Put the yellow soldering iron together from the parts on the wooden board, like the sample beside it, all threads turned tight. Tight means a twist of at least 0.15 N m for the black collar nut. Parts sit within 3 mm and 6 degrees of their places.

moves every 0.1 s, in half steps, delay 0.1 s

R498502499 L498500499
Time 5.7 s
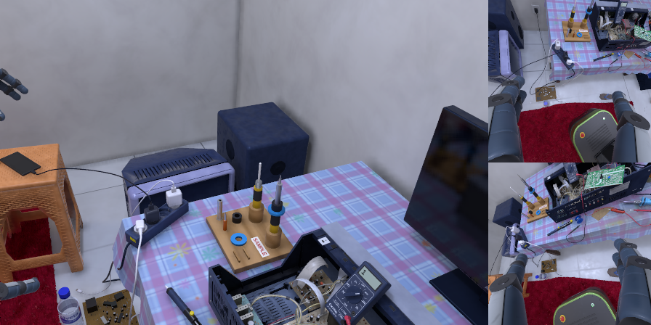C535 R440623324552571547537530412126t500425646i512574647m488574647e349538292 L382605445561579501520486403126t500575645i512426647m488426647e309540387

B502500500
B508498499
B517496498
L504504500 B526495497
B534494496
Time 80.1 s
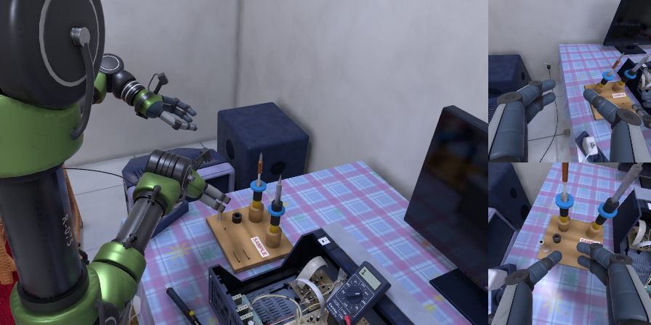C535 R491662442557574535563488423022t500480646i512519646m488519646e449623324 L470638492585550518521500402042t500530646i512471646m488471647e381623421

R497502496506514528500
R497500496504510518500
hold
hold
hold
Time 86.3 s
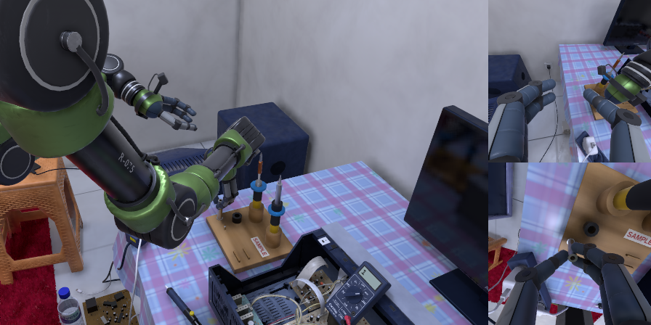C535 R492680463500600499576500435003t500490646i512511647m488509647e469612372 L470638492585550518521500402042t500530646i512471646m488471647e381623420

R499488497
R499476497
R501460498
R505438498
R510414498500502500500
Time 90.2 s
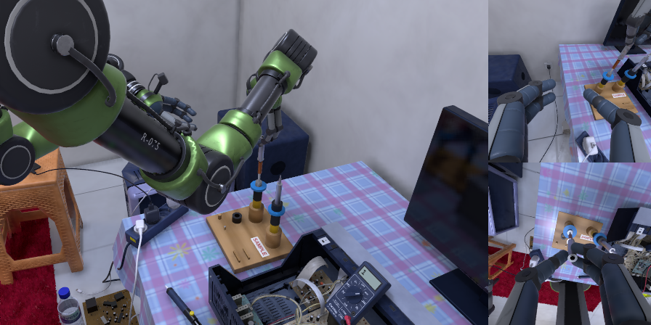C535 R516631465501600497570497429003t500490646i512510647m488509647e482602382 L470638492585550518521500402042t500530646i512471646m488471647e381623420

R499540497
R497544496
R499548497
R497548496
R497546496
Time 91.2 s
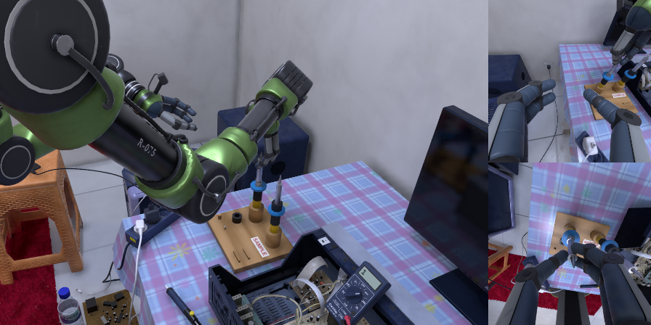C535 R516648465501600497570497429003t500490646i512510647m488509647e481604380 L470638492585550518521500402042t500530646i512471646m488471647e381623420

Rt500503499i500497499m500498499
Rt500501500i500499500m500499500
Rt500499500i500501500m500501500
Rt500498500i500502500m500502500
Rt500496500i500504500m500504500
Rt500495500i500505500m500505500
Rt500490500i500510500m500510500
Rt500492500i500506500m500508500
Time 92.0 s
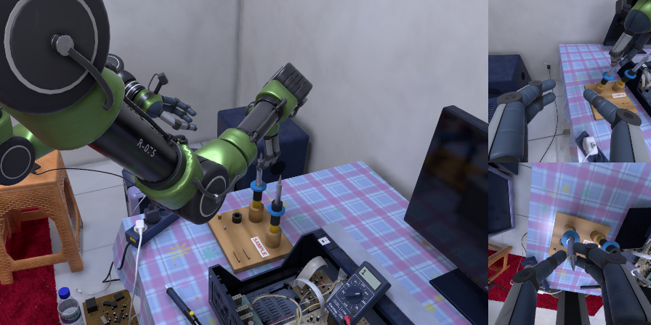C535 R516649465501600497570497429010t500486646i512514647m488513647e481604379 L470638492585550518521500402042t500530646i512471646m488471647e381623420

Rm500505500
hold
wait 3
R498498495
R497494489
R491490482
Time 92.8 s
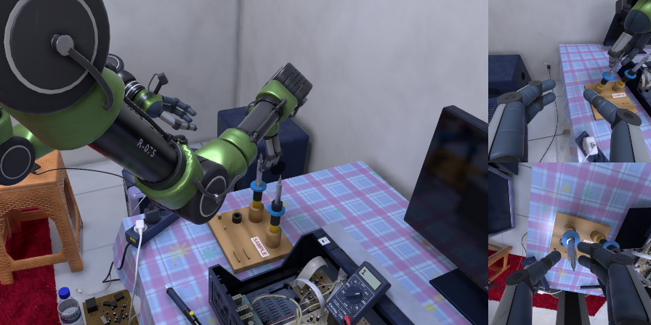C535 R516649465501600498570497429025t500478646i512520647m488520647e481604379 L470638492585550518521500402042t500530646i512471646m488471647e381623420

R481488476501504498500
R470490471503508495500t500497500i500504500m500503500
R467496473505518491500t500495500i500506500m500506500
R467504480507528488500
R470510489508538484500
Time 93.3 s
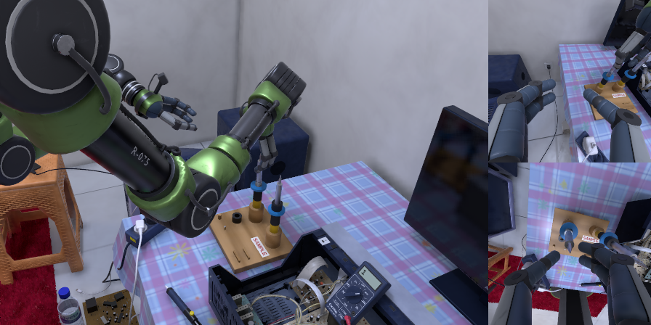C535 R513647461504600499567497426029t500476646i512523647m488522647e477608374 L470638492585550518521500402042t500530646i512471646m488471647e381623420

R472514492508542481500
R473516495509546480500
R474516498509546478500
R474516498511546479500
R474516498511546479500
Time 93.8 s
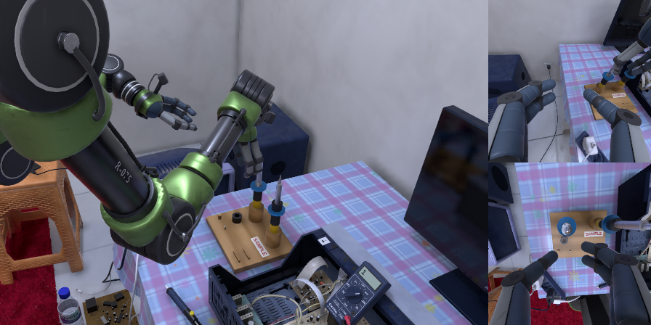C535 R507649460516599501542494410035t500473646i512526647m488526647e468615366 L470638492585550518521500402042t500530646i512471646m488471647e381623420

R474516498511546479500
R474516498509544478500
R474520498509542480500
R479528498508540481500
R484544501507532486500
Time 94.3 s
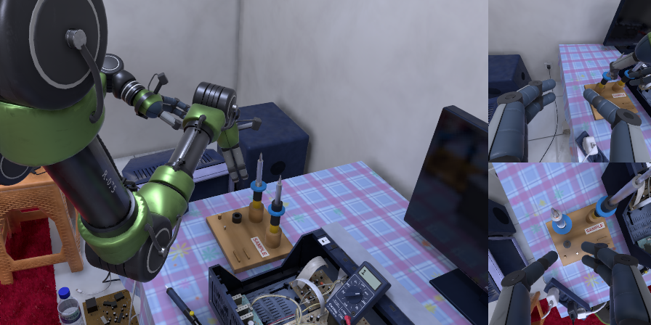C535 R503652459529596501514496401035t500473646i512526647m488526647e460618360 L470638492585550518521500402042t500530646i512471646m488471647e381623421

R492564502506522489500
R500584504504512493500
R506596506
R508602506
R508598506
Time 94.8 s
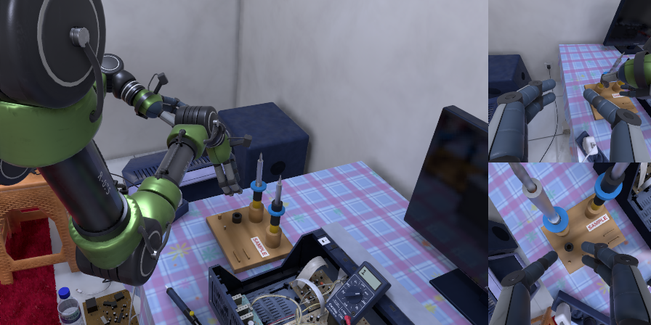C535 R502665460537593498495500400035t500473646i512526647m488526647e458619359 L470638492585550518521500402042t500530646i512471646m488471647e381623421

R506580506
R504558502
R502534501
hold
hold
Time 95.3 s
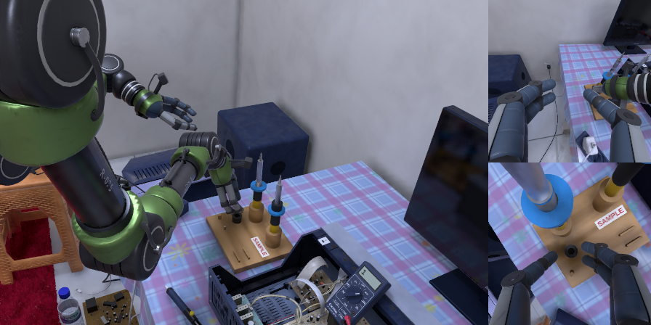C535 R503681462538593498495500400035t500473646i512526647m488526647e458618361 L470638492585550518521500402042t500530646i512471646m488471647e381623421

hold
R499500497
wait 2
R499506497
R499512497
R501524498
R501534498
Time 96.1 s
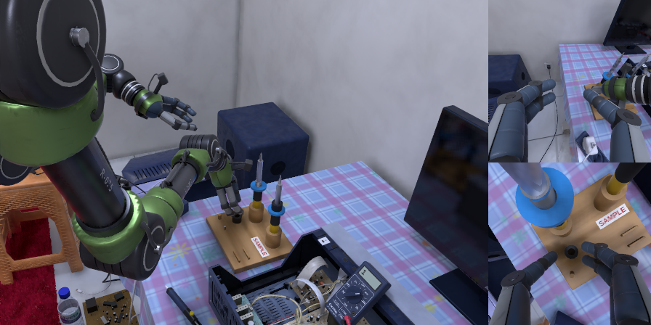C535 R503682462537593498495500400035t500473646i512526647m488526647e458618361 L470638492585550518521500402042t500530646i512471646m488471647e381623421

R502540496
R500538496
R499530497
R499520497
hold
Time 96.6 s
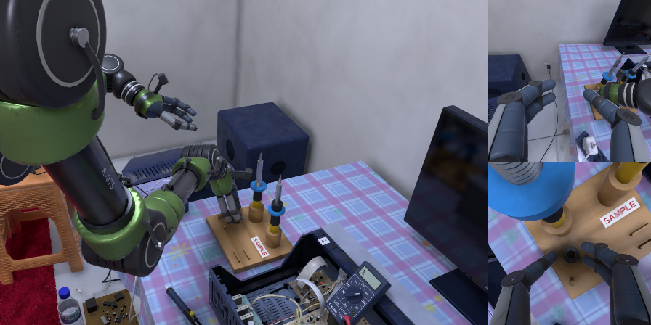C535 R504689462538593498495500400035t500473646i512526647m488526647e459617362 L470638492585550518521500402042t500530646i512471646m488471647e381623421

hold
R499502497
Rt500506500i500495500m500495500
Ri500494500m500494500
Rt500507500
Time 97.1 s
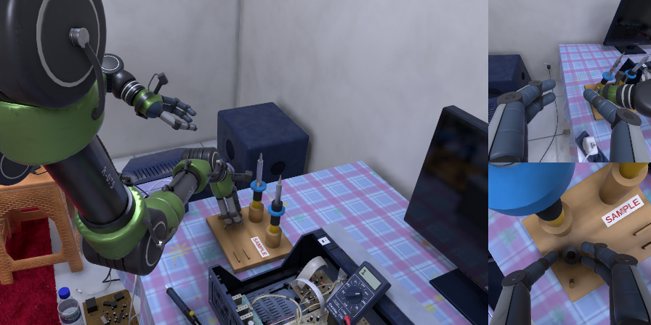C535 R504690462538593498495500400031t500476646i512524647m488524647e459617363 L470638492585550518521500402042t500530646i512471646m488471647e381623421

Rt500507500i500494500m500494500
Rt500507500i500494500m500494500
Rt500504500i500494500m500497500
Rt500504498i500498499m500497499
Rt500506497i500497498m500496498
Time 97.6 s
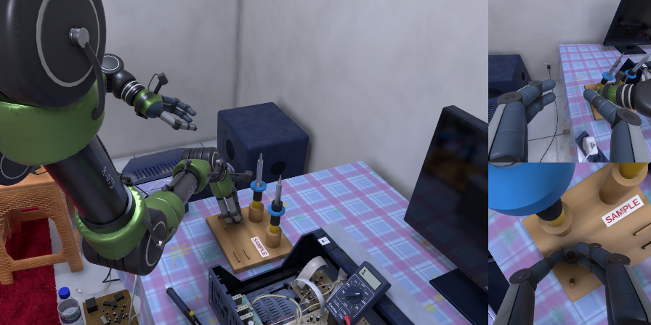C535 R504690462538593498495500400020t500482647i512518648m488519648e459617363 L470638492585550518521500402042t500530646i512471646m488471647e381623421

hold
Rt500505498
hold
hold
R499494497
R499486497
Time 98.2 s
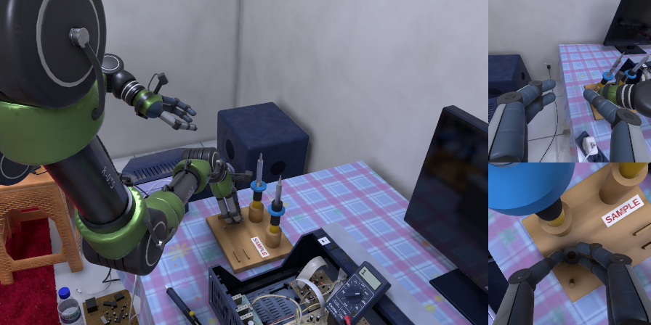C535 R504690462538593498495500400019t500483646i512518647m488519647e459617363 L470638492585550518521500402042t500530646i512471646m488471647e381623421

R496466498
R494442499
R491410500
R489386499
R489370499500496500500
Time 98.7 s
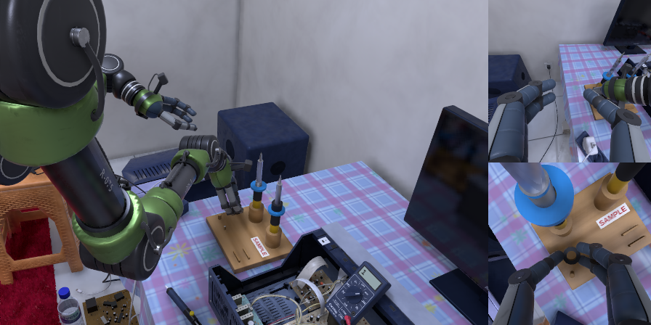C535 R503682462537593498495500400019t500483646i512518647m488519647e458618361 L470638492585550518521500402042t500530646i512471646m488471647e381623421

R490364497499490502500
R496362498500480500500
R501364498500468500500
R505368498500460500500
R512374499500454500500
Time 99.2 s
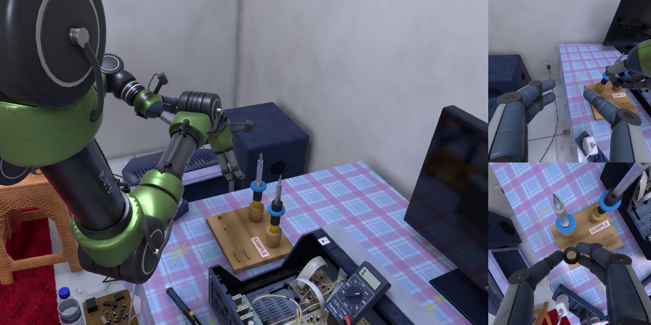C535 R502652462537593503507501400019t500483646i512518647m488519647e458618359 L470638492585550518521500402042t500530646i512471646m488471647e381623421

R522388501498456499500
R537408504498464499500
R554438506500476500500
R566468508
R562492508
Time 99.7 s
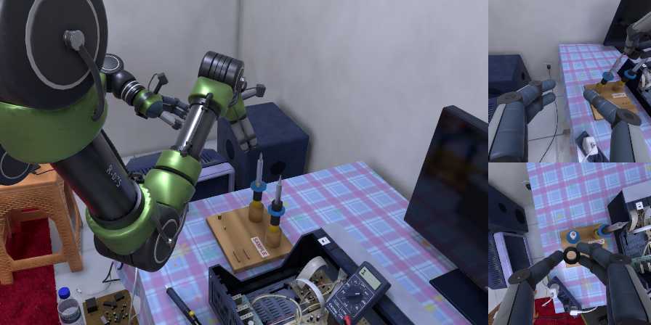C535 R507633463536593512532500405019t500483646i512518647m488519647e463616364 L470638492585550518521500402042t500530646i512471646m488471647e381623421

R549506506500498500500
R528512503
R513512500
hold
R499504497
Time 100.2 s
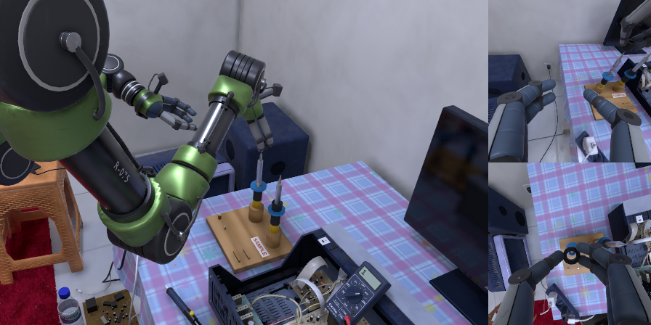C535 R516633465535593513534500406019t500483646i512518647m488519647e467614367 L470638492585550518521500402042t500530646i512471646m488471647e381623420

hold
hold
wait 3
R499502497498500499500
R499504497494500499500
R496512498492500498500
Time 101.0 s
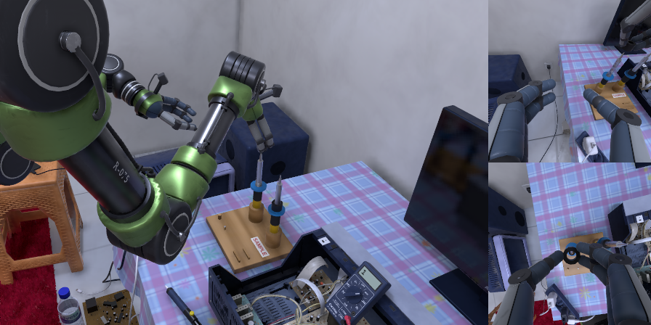C535 R516634465535593512534500406019t500483646i512518647m488519647e467614367 L470638492585550518521500402042t500530646i512471646m488471647e381623420

R496520498492500498500
R496534498
R499542497496500498500
R499544497
R499538497
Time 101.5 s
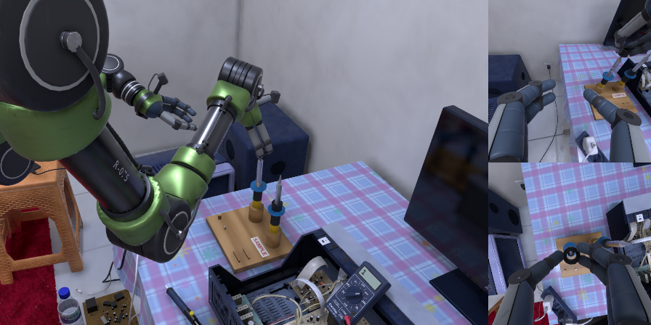C535 R516638465536593508534495406019t500483646i512518647m488519647e467614368 L470638492585550518521500402042t500530646i512471646m488471647e381623420

R499528497
R499520497
R499512497
hold
hold
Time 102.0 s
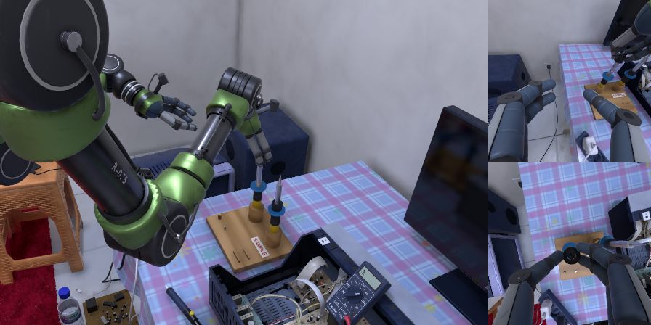C535 R516644465537593508534495406019t500483646i512518647m488519647e466615366 L470638492585550518521500402042t500530646i512471646m488471647e381623420

hold
hold
L502508488501498498500
R497502496 L504516475502494496500
R497504496 L508530455504490493500
R497504496 L512540439506488489500
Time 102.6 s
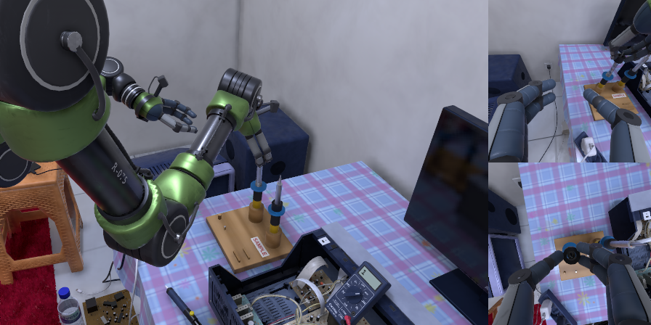C535 R516644465537593508534495406019t500483646i512518647m488519647e466615366 L471639491585549520523500403042t500530646i512471646m488471647e381623419

R499506497 L515548429505486487500
R499508497 L518552423506486485500
R499510497 L519554422506484485500
R499510497 L519554422506484485500
R498510499 L517554421506484485500
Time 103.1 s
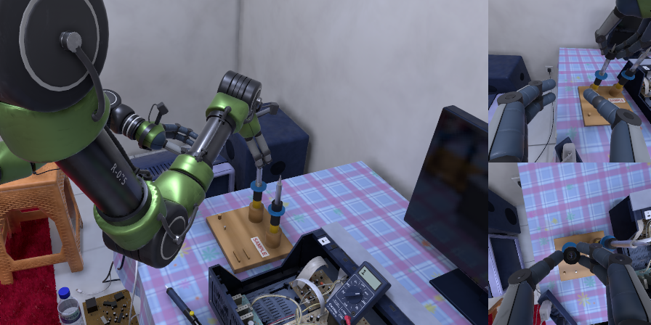C535 R516646465537593508534495406019t500483646i512518647m488519647e466615366 L475649477586540530533501406042t500530646i512471646m488471647e372622405

L515552424506486485500
L511544436504488488500
R499506497 L507534452503490490500
L504522471
hold
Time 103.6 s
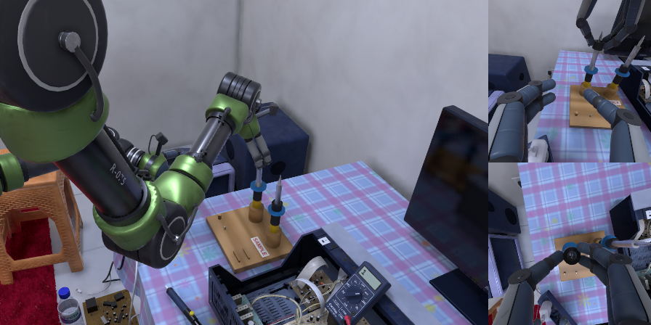C535 R516646465537593508534495406019t500483645i512519647m488519647e466615366 L478657464586532539542501409042t500530646i512471646m488471647e362620398

hold
hold
hold
R499508497497500501500 L510512494
R498512499496500500500 L523524487499498502500
R498518499491500500500 L546542477498494504500
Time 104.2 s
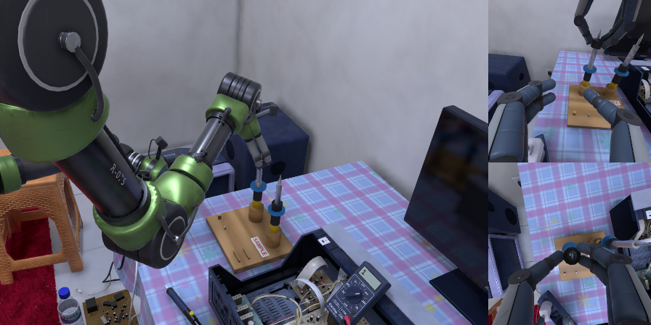C535 R516646465537593508534495406019t500483645i512519647m488519647e466615366 L478659463586531540542500409042t500530646i512471646m488471647e361620398

R498524499489500499500 L565556471497492505500
R500528500489500499500 L580558472
R500530500 L588554474498496504500
R498534499 L593544482
R499536497 L596536490
